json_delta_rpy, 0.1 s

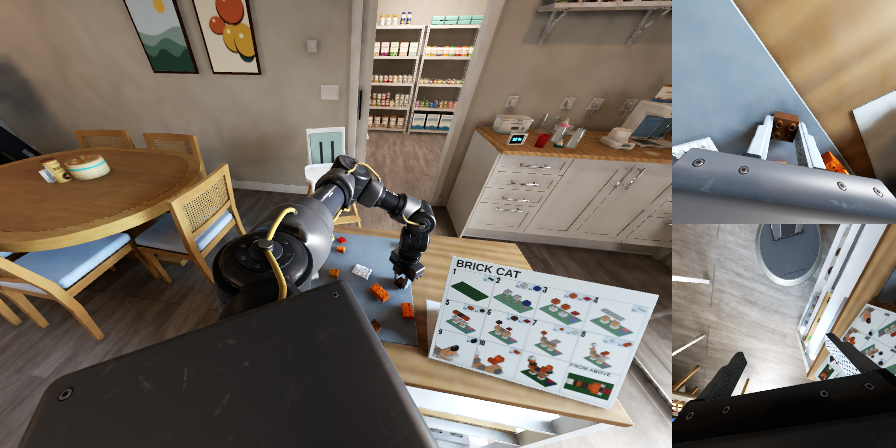R 365 -130 369, 0 0 -100, 0 100 0, 110. L 493 445 28, 0 0 -100, 15 -99 0, 31. Base. Head 67 39. Camera 84 79 694, 30 72 -63, 92 -39 0

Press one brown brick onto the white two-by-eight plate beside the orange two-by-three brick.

{"left": {"position": {"x": -10.8, "y": 11.7, "z": 4.8}, "rotation": {"roll": 0.0, "pitch": 0.1, "yaw": -1.0}, "grip": 0.00}}
